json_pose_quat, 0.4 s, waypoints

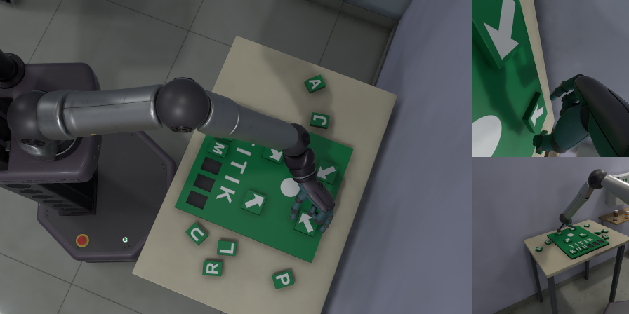R 664 -200 45, -30 -68 -67, 92 -39 -1, 43, tips 16 7 125, 15 87 126, 7 44 67, -10 42 58, -22 41 53. Base. Camera 479 -350 1395, 0 23 -97, 100 -2 0
{"arm": {"position": [0.664, -0.200, 0.045], "rotation": [0.222, 0.761, 0.505, -0.342], "gripper": 0.043, "thumb": [0.016, 0.007, 0.125], "index": [0.015, 0.087, 0.126], "middle": [0.007, 0.044, 0.067], "ring": [-0.010, 0.042, 0.058], "little": [-0.022, 0.041, 0.053]}, "base": [0.000, 0.000, 0.000]}

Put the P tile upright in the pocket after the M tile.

{"arm": {"position": [0.613, -0.303, 0.059], "rotation": [0.297, 0.621, 0.669, -0.278], "gripper": 0.044, "thumb": [0.015, 0.006, 0.125], "middle": [0.007, 0.044, 0.074], "ring": [-0.010, 0.041, 0.065], "little": [-0.021, 0.040, 0.059]}}
